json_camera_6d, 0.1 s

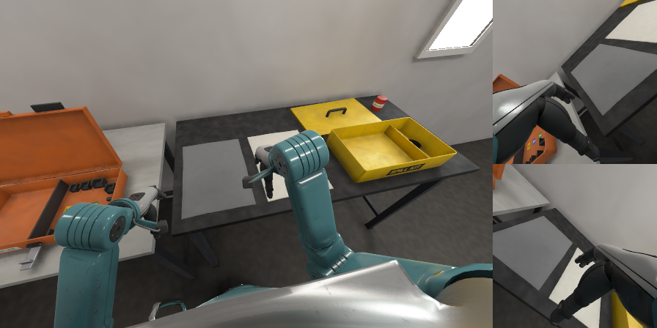R 49 34 500, 0 64 77, -20 -76 62, 96, tips 15 -12 123, 21 106 124, 4 106 125. L -244 141 497, 0 64 77, 20 76 -62, 96, tips 15 12 123, 21 -106 124, 4 -106 125. Base. Head -11 50. Camera 634, 0 -64 -77
{"right": {"position": [0.049, 0.034, 0.500], "rotation": [-0.980, 0.153, -0.127, -0.199, -0.755, 0.624], "gripper": 0.096, "thumb": [0.015, -0.012, 0.123], "index": [0.021, 0.106, 0.124], "middle": [0.004, 0.106, 0.125]}, "left": {"position": [-0.244, 0.141, 0.497], "rotation": [0.980, -0.153, 0.126, 0.198, 0.756, -0.624], "gripper": 0.096, "thumb": [0.015, 0.012, 0.123], "index": [0.021, -0.106, 0.124], "middle": [0.004, -0.106, 0.125]}, "base": [0.000, 0.000, 0.000], "head": [-0.199, 0.880]}

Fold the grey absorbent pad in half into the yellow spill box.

{"right": {"position": [0.045, 0.030, 0.510], "rotation": [-0.980, 0.153, -0.127, -0.199, -0.755, 0.624], "gripper": 0.096, "thumb": [0.015, -0.007, 0.124], "index": [0.021, 0.101, 0.125], "middle": [0.004, 0.101, 0.125]}, "left": {"position": [-0.243, 0.132, 0.507], "rotation": [0.980, -0.153, 0.126, 0.198, 0.756, -0.624], "gripper": 0.096, "thumb": [0.015, 0.007, 0.124], "index": [0.021, -0.101, 0.125], "middle": [0.004, -0.101, 0.125]}, "base": [0.000, 0.000, 0.000], "head": [-0.199, 0.880]}
